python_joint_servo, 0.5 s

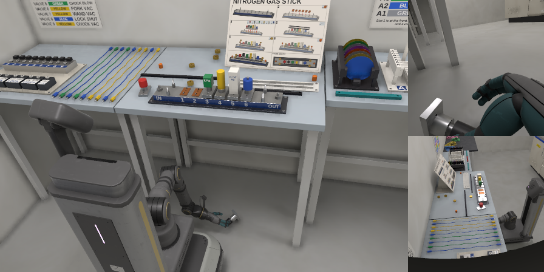R joints -11 97 -8 79 -80 54 -121, 421 -169 76, 59 -53 -61, -67 -75 0, 56, tips 13 5 104, 17 74 105, 3 73 105. Torso joints 29. Base. Camera -613 -476 1509, 74 27 -62, 27 -96 -9
arm.servo_j([-0.183, 1.690, -0.132, 1.379, -1.392, 0.941, -2.108])
arm.gripper.move(0.056)
arm.move_thumb(0.013, 0.005, 0.104)
arm.move_index(0.017, 0.074, 0.105)
arm.move_middle(0.003, 0.073, 0.105)
torso.move(0.029)
base.move(0.000, 0.000, 0.000)

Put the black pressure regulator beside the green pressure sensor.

arm.servo_j([-0.195, 1.695, -0.133, 1.379, -1.402, 0.938, -2.101])
arm.move_index(0.018, 0.075, 0.105)
arm.move_middle(0.003, 0.074, 0.105)
